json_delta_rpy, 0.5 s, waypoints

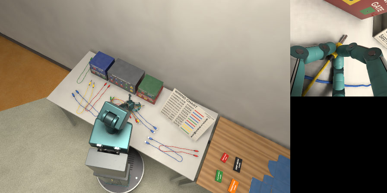R 496 -100 818, 34 -76 -56, -68 -61 42, 6, tips 0 -14 151, 5 3 147, -12 7 151. Base. Camera -265 -141 2449, 47 0 -88, 15 -99 8

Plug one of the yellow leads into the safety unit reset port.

{"arm": {"position": {"x": -2.4, "y": 2.5, "z": 15.5}, "rotation": {"roll": 0.1, "pitch": 0.3, "yaw": 0.3}, "grip": 0.00, "thumb": {"thumb_x": 0.0, "thumb_y": 5.8, "thumb_z": -1.9}, "index": {"index_x": 0.2, "index_y": 0.5, "index_z": 0.6}, "middle": {"middle_x": 7.9, "middle_y": -5.0, "middle_z": -3.9}}}
